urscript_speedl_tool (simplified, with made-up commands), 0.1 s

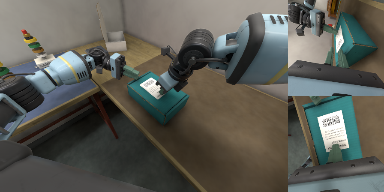R 76 310 301, -22 94 26, 75 -1 66, 0. L -36 297 392, 90 18 -40, -17 98 7, 15. Base. Head 13 48. Camera 397, 0 75 66, 100 0 0

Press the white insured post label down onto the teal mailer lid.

right: speedl(in_tool([0.060, -0.002, -0.042, 0.00, 0.00, 0.00]), a=5)
right: rq_move(255)
left: speedl(in_tool([-0.007, -0.075, -0.136, 0.00, 0.00, 0.00]), a=5)
left: rq_move(128)
set_base([0.000, 0.000, 0.00])
set_head([0.00, 0.00])
